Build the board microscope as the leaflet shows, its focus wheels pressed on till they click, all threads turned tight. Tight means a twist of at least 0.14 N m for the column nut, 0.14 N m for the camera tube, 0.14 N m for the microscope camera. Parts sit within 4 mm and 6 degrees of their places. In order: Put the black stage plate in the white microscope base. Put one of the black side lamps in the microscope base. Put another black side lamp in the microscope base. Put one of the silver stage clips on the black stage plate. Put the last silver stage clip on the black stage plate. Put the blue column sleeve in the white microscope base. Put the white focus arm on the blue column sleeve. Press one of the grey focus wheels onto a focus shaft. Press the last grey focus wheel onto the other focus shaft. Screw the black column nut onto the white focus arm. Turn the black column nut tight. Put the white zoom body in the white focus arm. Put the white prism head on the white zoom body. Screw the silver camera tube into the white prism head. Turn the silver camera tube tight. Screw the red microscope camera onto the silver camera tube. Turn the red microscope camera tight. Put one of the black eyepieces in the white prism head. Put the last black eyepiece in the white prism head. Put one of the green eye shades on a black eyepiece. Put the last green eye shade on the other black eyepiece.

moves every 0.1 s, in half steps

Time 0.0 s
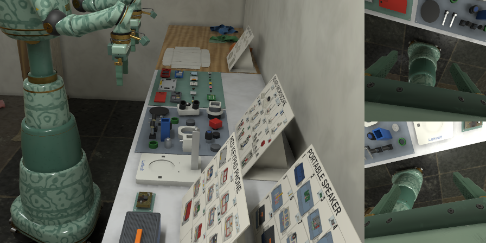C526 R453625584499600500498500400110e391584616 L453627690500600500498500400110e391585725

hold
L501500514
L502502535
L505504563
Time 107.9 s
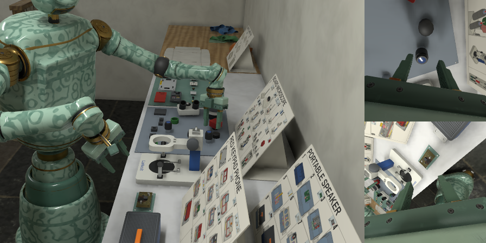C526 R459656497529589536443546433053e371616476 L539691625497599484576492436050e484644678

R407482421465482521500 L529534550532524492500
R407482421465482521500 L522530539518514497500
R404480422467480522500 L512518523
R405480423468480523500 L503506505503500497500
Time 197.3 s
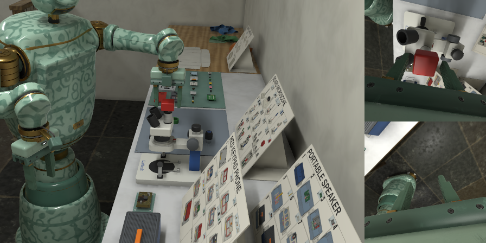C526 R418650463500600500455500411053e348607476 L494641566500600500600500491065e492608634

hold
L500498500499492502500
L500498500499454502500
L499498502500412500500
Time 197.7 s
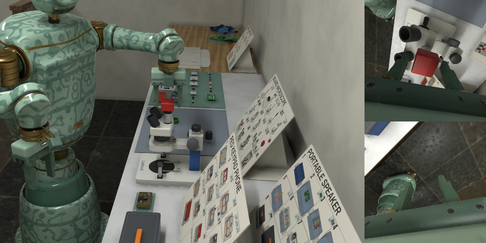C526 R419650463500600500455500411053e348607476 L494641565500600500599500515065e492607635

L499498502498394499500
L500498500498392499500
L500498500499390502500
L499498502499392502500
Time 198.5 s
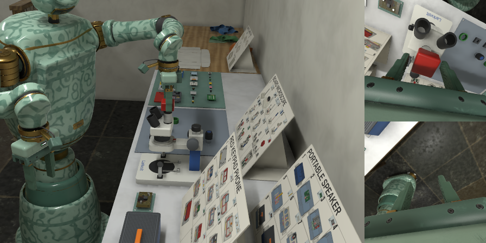C526 R418650463500600500455500411053e348607476 L494641565501600499488501599065e491590638

L499498502499392502500
L500498500500392500500
L500498500500390500500
L500498500500390500500
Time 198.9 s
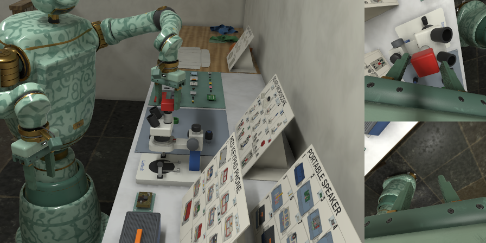C526 R418650463500600500455500411053e348607476 L494641565501600500413501550065e489582638

L499498502499392502500
L499498502497392500500
L499500502499392502500e479458494
L499500502500392500500
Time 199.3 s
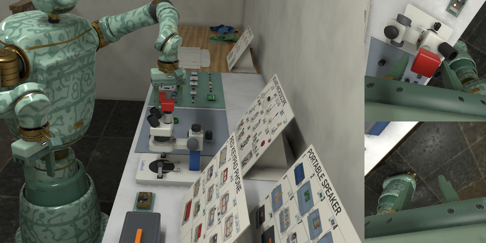C526 R419650463500600500455500411053e348607476 L494642565500600500404500470065e485574637

L500498500500392500500e488482496
L502498501499392502500e498498499
L502498501499390502500e502502501
L500498503498394499500e500498500
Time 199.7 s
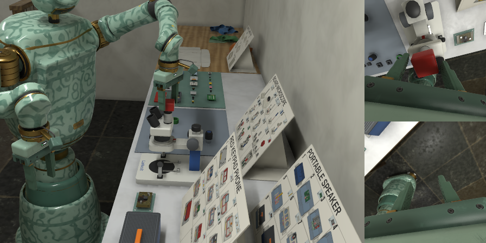C526 R419650463500600500455500411053e348607476 L495641565500600500456500410065e484572636

L499500502498416499500e502502501
L499498502500442500471e503506503
L499500502500470500500
L500500500500490500500
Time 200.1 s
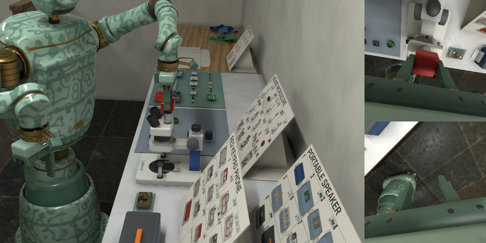C526 R419650463500600500455500411053e348607476 L494641565501600500491500400044e484572636

hold
hold
L499498502500500500492
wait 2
L499500502500546500500
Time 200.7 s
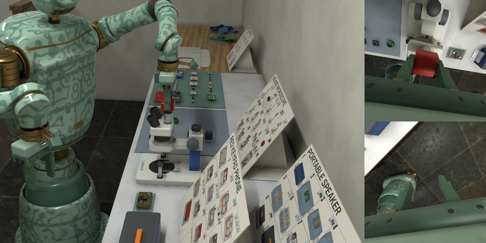C526 R418650463500600500455500411053e348607476 L494641565501600500488501401043e484572636

L499500502500592500500
L500500500500610500500
L500500500500610500500
L500500500500608500500
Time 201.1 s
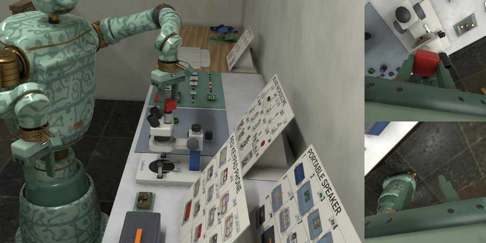C526 R418650463500600500455500411053e348607476 L494641565500600500419500441043e488580638

L499500502501608498500
L499500502501608498500
L499500502500608500500
L499500502500610500500
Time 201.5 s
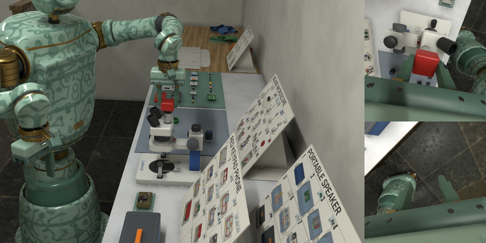C526 R418650463500600500455500411053e348607476 L494641565501600500400501508043e491588638

L500500500501610498500
L500500500501608498500
L499500502501608498500
L499500502501610498500
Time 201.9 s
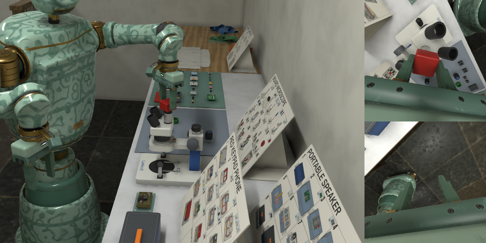C526 R418650463500600500455500411053e348607476 L494641565500600500446500584043e492596637

L499500502501610498500
L500500500500610500500
L500500500500608500500
L500500500500608500500
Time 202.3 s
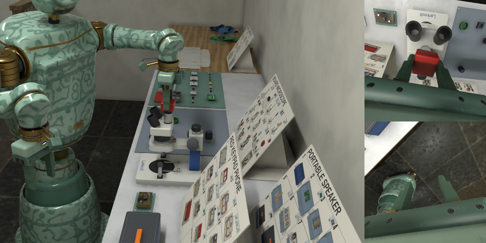C526 R418650463500600500455500411053e348607476 L494641565500600500526500597043e492604636

L499500502501610498500
L499500502501610498500e497524495
L500500500500608500500e497512497
L500500500500608500500e499504502
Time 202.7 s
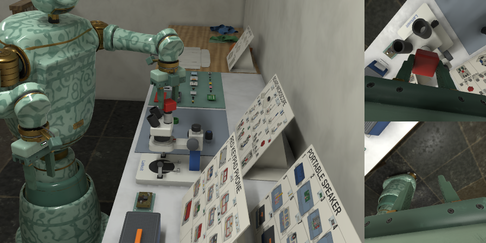C526 R418650463500600500455500411053e348607476 L494642566500600500588500547043e492609634

L500500500500604500500e500500503
L500498500500584500500
L500498500500558500522e500502500
L500498500500530500500
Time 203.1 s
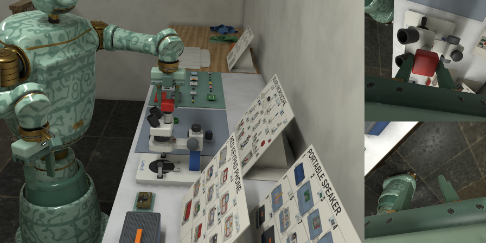C526 R419650463500600500455500411053e348607476 L494641565500600500600500493061e492609634

L499498502500510500500
hold
L499500502500492500500
L500500500500454500500
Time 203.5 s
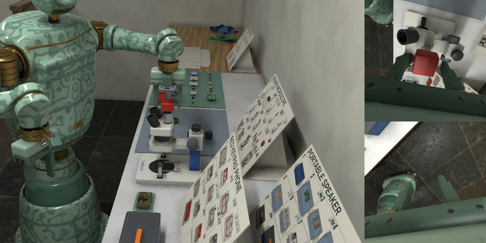C526 R418650463500600500455500411053e348607476 L494642566500600500600500498065e492609634

L500500500498414499500
L499498502497394500500
L499498502497390500500
L499498502499392502500
